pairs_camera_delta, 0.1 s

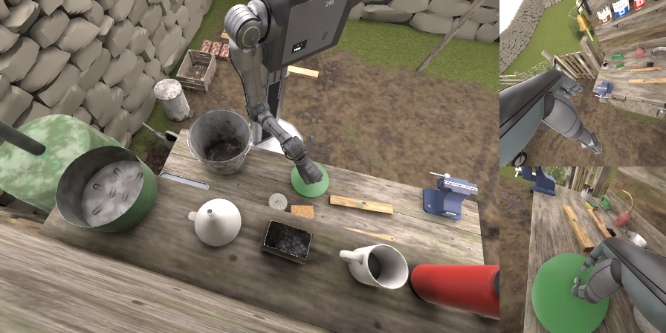R 310 47 1121, 18 28 94, 62 71 -33, 19, tips 18 29 148, 18 81 150, 8 51 78, -12 49 70, -26 47 63. L 748 -540 628, 1 39 92, -48 -80 35, 114, tips 18 13 147, 25 -124 148, 5 -124 149, -15 -125 145, -33 -123 122. Camera 1109, -1 -39 -92

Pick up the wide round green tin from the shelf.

R: position x=+0 y=-11 z=-28 rotation rx=+0.1 ry=-0.1 rz=+0.0 grip=+14 thumb thumb_x=+0 thumb_y=-10 thumb_z=+0 index index_x=+0 index_y=+11 index_z=+0 middle middle_x=-1 middle_y=+1 middle_z=+6 ring ring_x=+0 ring_y=+0 ring_z=+5 little little_x=+1 little_y=+0 little_z=+3 | L: position x=+0 y=+0 z=+0 rotation rx=+0.0 ry=+0.1 rz=+0.0
